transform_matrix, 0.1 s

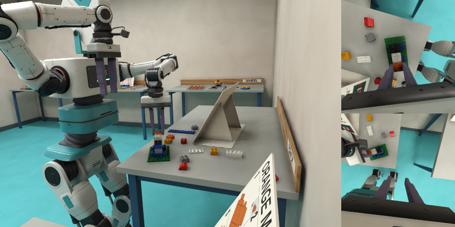R 319 -190 313, 0 0 -100, 0 -100 0, 48. L 401 22 95, 0 0 -100, -91 -41 0, 30. Base. Camera 864 -882 411, -39 89 -22, 92 39 -5
right matrix: 1.000 0.000 -0.001 0.319 0.000 -1.000 0.000 -0.190 -0.001 0.000 -1.000 0.313; gripper: 0.048
left matrix: 0.415 -0.910 0.001 0.401 -0.910 -0.415 0.000 0.022 0.000 -0.001 -1.000 0.095; gripper: 0.030
base: 0.000 0.000 0.000

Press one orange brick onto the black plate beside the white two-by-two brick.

right matrix: 1.000 0.000 0.000 0.319 0.000 -1.000 0.000 -0.190 0.000 0.000 -1.000 0.312
left matrix: 0.415 -0.910 0.001 0.402 -0.910 -0.415 -0.002 0.023 0.002 0.000 -1.000 0.094; gripper: 0.000
